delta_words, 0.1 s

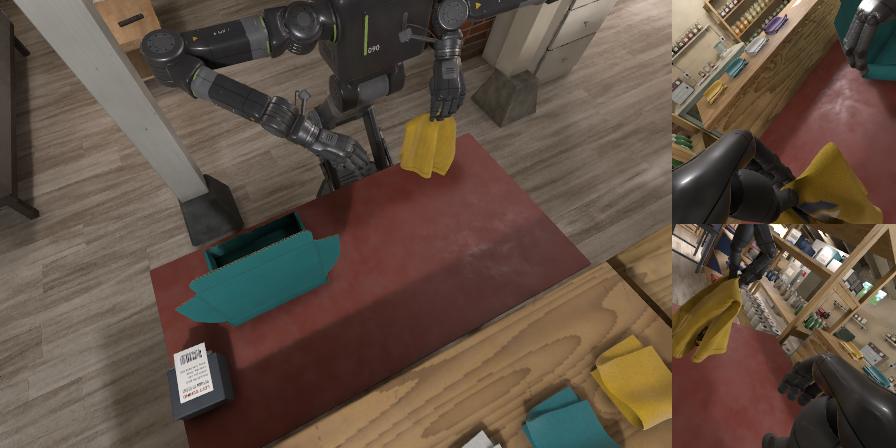R 6 699 552, 30 95 -7, 92 -31 -23, 47, tips 16 16 124, 21 78 125, 4 78 126, -13 78 122, -28 80 109. L 229 656 681, 0 100 -4, -5 4 100, 0, tips 16 -37 125, 21 -53 126, 4 -50 127, -12 -47 122, -27 -49 109. Base. Camera 932, -4 88 48, 100 5 0

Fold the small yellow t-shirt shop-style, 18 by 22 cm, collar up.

R right 0 close 1t500500500i499500499r500500500l501500500 L left 6 down 14 away 2 tipaway 1 ccw 8t504461480i498524489m501513493r500500500l500499500 B500500500
